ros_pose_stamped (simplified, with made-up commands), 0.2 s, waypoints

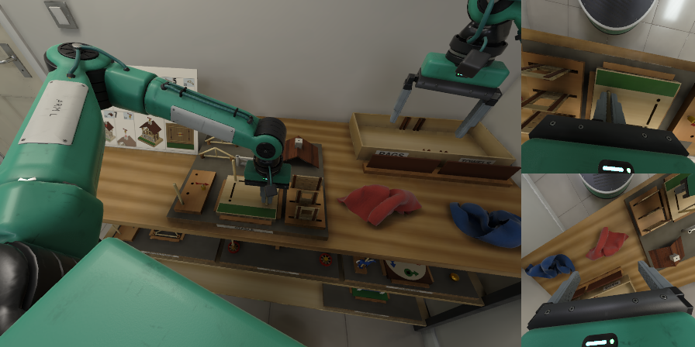R 624 -99 314, 1 0 -100, 0 100 0, 110. L 478 187 70, 0 0 -100, -31 95 0, 7. Camera 128 36 571, 62 30 -72, 44 -90 0
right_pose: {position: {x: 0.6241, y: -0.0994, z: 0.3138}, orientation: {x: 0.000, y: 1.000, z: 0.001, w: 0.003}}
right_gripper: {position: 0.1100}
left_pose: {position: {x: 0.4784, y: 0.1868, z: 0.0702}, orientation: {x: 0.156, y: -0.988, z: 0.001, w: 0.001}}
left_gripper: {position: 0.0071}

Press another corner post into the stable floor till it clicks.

right_pose: {position: {x: 0.6238, y: -0.0987, z: 0.3137}, orientation: {x: 0.000, y: 1.000, z: 0.000, w: -0.001}}
left_pose: {position: {x: 0.4773, y: 0.1865, z: 0.0634}, orientation: {x: 0.156, y: -0.988, z: -0.001, w: 0.003}}
left_gripper: {position: 0.0001}
